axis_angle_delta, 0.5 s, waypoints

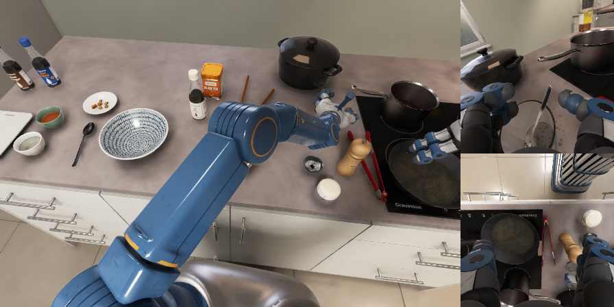R 429 -405 243, 0 0 -100, 0 100 0, 115, tips 0 -72 116, 15 70 117, -15 70 117. L 696 -226 117, 90 -35 -26, -41 -89 -21, 54, tips 0 39 110, 15 -38 111, -15 -37 111. Camera 53 13 657, 58 11 -81, 18 -98 0

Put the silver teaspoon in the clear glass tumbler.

right position: 0.0 0.0 0.0
left position: -3.3 1.3 5.0; rotation: -0.66 -0.69 0.32 0.2; gripper: 5.4; thumb: 0.0 0.0 0.1; index: 0.0 0.0 0.0; middle: 0.0 0.0 0.0
